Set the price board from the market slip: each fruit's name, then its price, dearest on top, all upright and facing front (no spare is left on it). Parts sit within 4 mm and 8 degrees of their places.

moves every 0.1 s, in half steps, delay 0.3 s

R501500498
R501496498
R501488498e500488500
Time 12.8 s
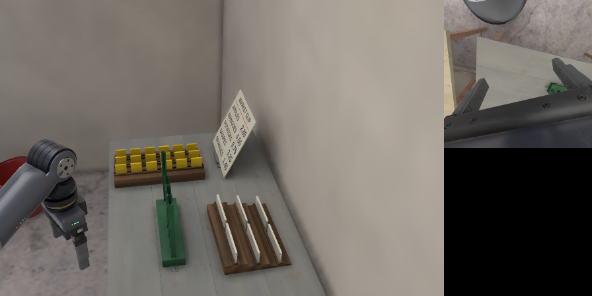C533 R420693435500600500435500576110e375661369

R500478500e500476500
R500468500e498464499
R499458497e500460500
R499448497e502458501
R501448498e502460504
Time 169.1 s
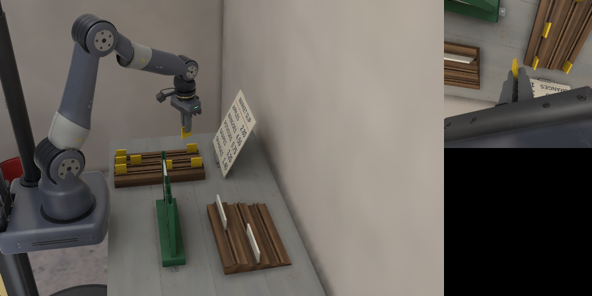C533 R470717599501600501431500572005e411617553

R487496382498454499500
R489498383498454499500
R489500383497454501500
R489502383497454501500
R489500383498456499500
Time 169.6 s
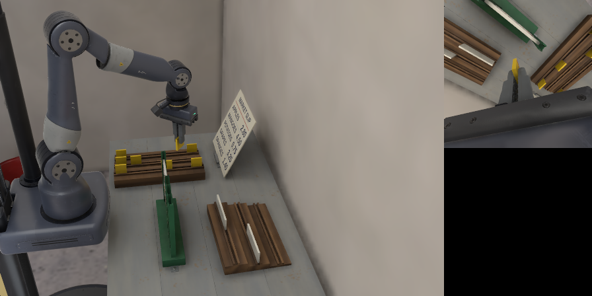C533 R466713565501600501406500533005e399612538

R490500384498456499500
R489500391498458499500
R490500400497460501500
R493500426497470501500
R498500457497484501500
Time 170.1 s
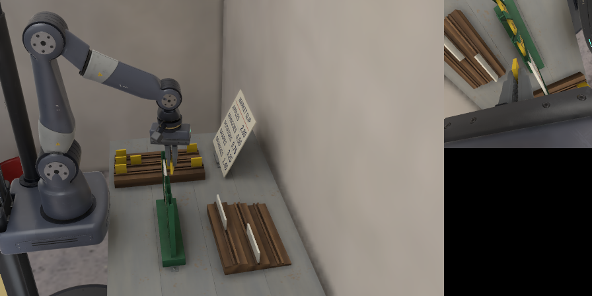C533 R463713535501600501400501494005e391611532

R500500481500494500500
R501500494500498500500
hold
R500500500
R500502500
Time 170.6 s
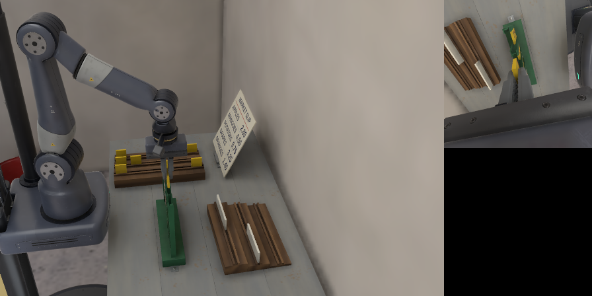C533 R462713527500600500402500482005e390611531

R500510500
R500520500
R500524500
R501526498
R499530497
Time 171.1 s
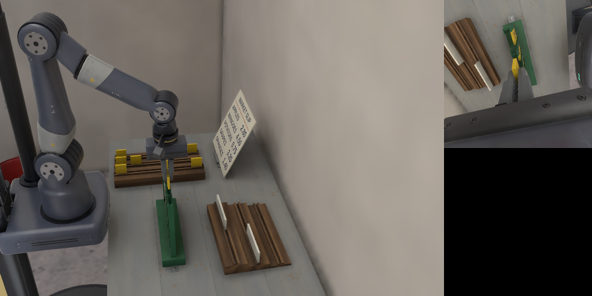C533 R462716527500600500402500482005e391611531

R498540499
R499556497
R499568497
R499556497
R499540497
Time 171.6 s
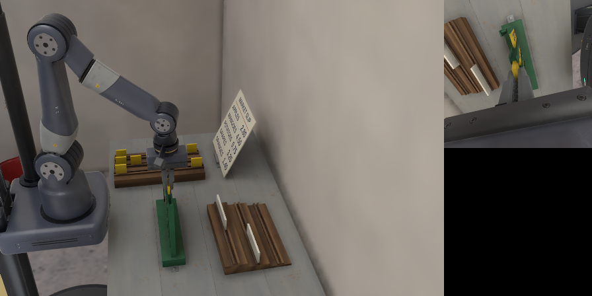C533 R462728527500600500402501482005e399612531

R498526499
R499518497500500500517
hold
hold
R500500500
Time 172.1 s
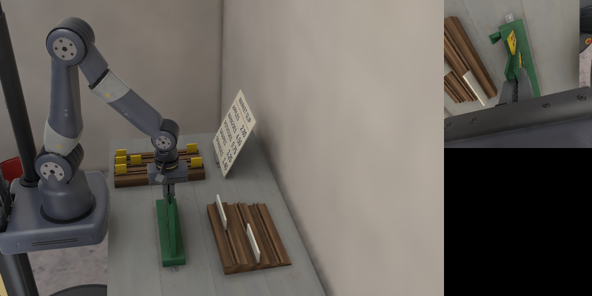C533 R462737527500600500402500482010e408613530

hold
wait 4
R499500502
hold
hold
hold
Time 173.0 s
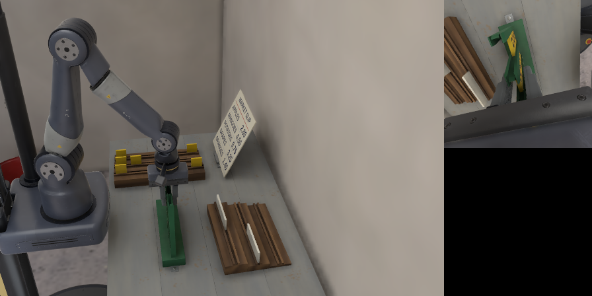C533 R462737527500600500402500482022e408613530

R500490500
R500474500
R498446499
R499426502500502500500
R503424518500508500500
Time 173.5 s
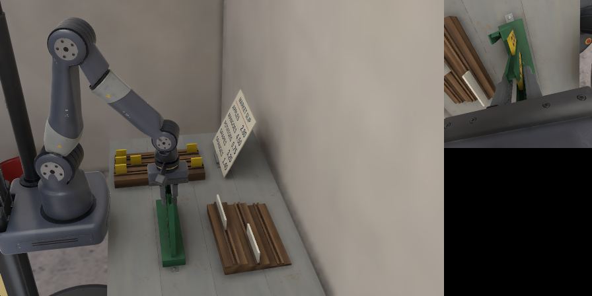C533 R462733527500600500402500482022e406613530

R507438539500518500500
R511462570500532500500
R515486595500544500500
R517500606502550501500
R518500609502552501500
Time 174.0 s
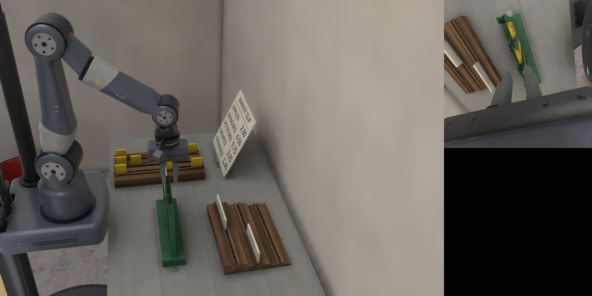C533 R463718536501600500400501496022e394611532

R517500611500552500500
R516504613501552498500
R517518611503552499500
R517534611503552499500
R518554605503548499500
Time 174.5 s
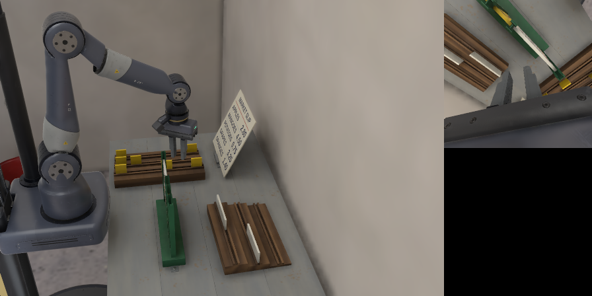C533 R469718569501600499412501547022e403613539

R518572602503548499500
R515582598502546501500
R514584597502546501500
R515582595501546498500
R515582595501546498500
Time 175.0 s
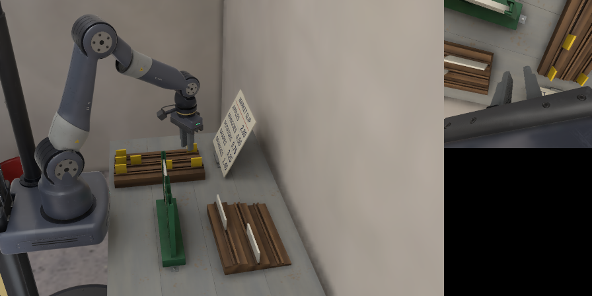C533 R473735597500600500441500581022e419621556

R515582595503544499500
R515576586503540499500
R511556563503530499500
R505532534501518498500
R503512511
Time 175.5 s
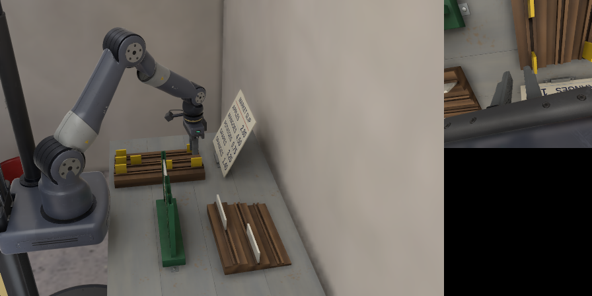C533 R477754620500600500474500597022e432638577

R501504503
hold
hold
hold
hold
R499498495
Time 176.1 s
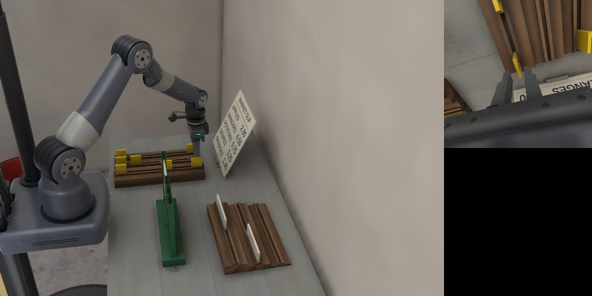C533 R478758625501600500482500598022e433642581

hold
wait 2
R499514497
R499530497
R499538497
R498536499
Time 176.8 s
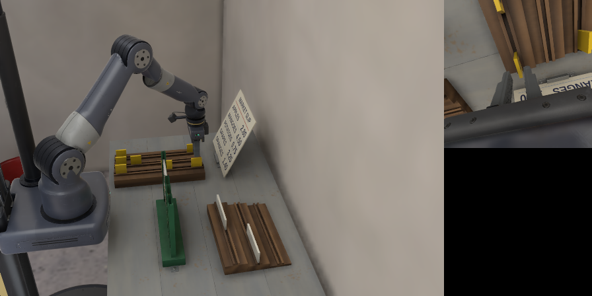C533 R478758625501600500482500598022e434643581

R498526499
R498516499
R499506497
hold
hold
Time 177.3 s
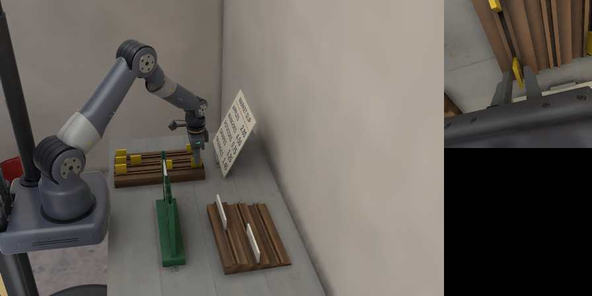C533 R478768625501600500482500598022e436648584

R498498499500500500478
hold
hold
hold
hold
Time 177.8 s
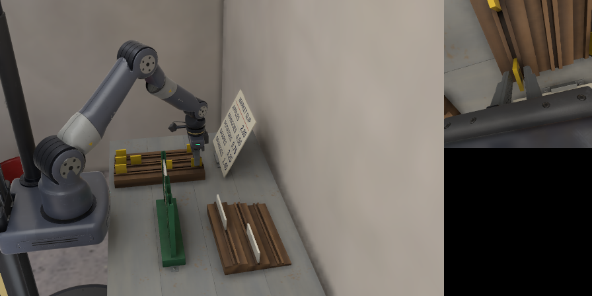C533 R478768625501600500482500598013e436648584

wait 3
R499488497
R499472497
R499440495
R498412487500496500500
R494398459500484500500
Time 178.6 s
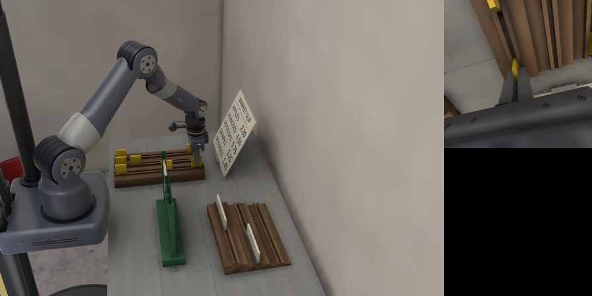C533 R478767625501600500482500598005e436646583

R490398431500472500500
R488398411500464500500
R488404404499460502500
R487408398499460502500
R487410398500460500500
